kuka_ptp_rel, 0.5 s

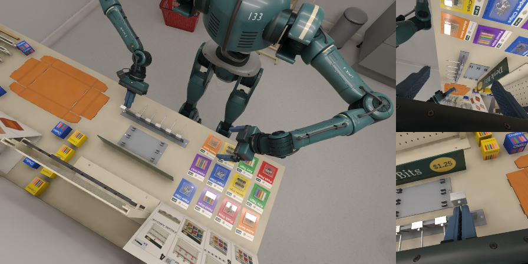R joints 74 72 -113 128 7 -55 -88, 438 -286 89, 72 -1 -70, 0 -100 1, 3. L joints 83 63 -92 109 116 -56 -56, 428 166 189, 1 -63 -77, 100 1 1, 110. Torso joints 437. Base. Camera 739 137 878, -39 -11 -91, -46 88 9

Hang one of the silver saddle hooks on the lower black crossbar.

R: PTP_REL {A1 12.03, A2 -10.72, A3 3.18, A4 -15.04, A5 22.48, A6 3.63, A7 -12.45}
R: GRIP(0.0)
L: PTP_REL {A1 0.04, A2 0.05, A3 0.01, A4 0.09, A5 -0.02, A6 0.00, A7 0.06}
